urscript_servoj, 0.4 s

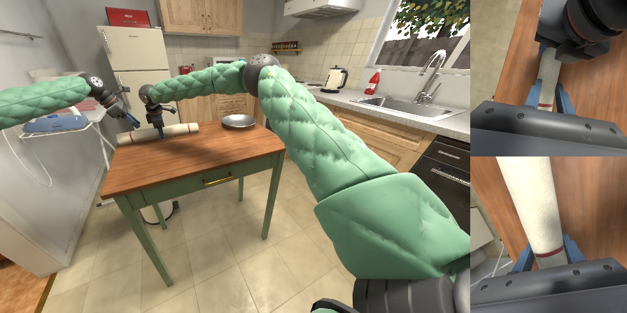R joints 111 12 -119 67 -72 68 -42, 1005 6 884, 24 0 -97, -97 -2 -24, 52. L joints 100 29 -92 66 118 -74 -54, 998 102 951, 6 -49 -87, -100 -4 -5, 27. Torso joints 460. Base. Camera 148 -35 1239, 76 -35 -55, -41 -91 1
servoj([1.9451, 0.2115, -2.0832, 1.1660, -1.2574, 1.1799, -0.7300]) # right
rq_move(134) # right
servoj([1.7423, 0.5117, -1.6123, 1.1606, 2.0594, -1.2976, -0.9338]) # left
rq_move(191) # left
set_torso([0.460])
set_base([0.000, 0.000, 0.0000])

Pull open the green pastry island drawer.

servoj([1.9589, 0.2118, -2.0743, 1.1570, -1.2464, 1.2000, -0.7416]) # right
rq_move(157) # right
servoj([1.8456, 0.6480, -1.7128, 1.5668, 1.8781, -1.1440, -0.6686]) # left
rq_move(185) # left
set_base([0.000, 0.000, -0.0005])
